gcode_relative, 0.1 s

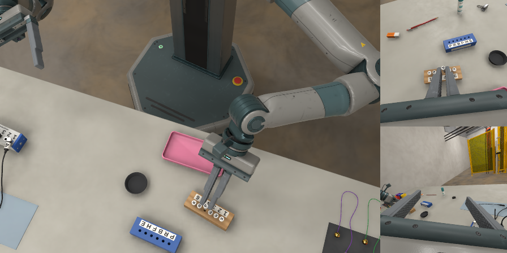R 617 -118 229, 70 71 -7, 63 -67 -39, 128. L 633 411 69, 62 -4 -78, -5 -100 1, 11. Camera 885 521 1102, -36 -22 -91, -48 88 -2

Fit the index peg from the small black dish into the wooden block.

T2 G91 G1 X-0.1 Y-0.3 Z-3.0 A0.0 B0.0 C0.0 S8.0
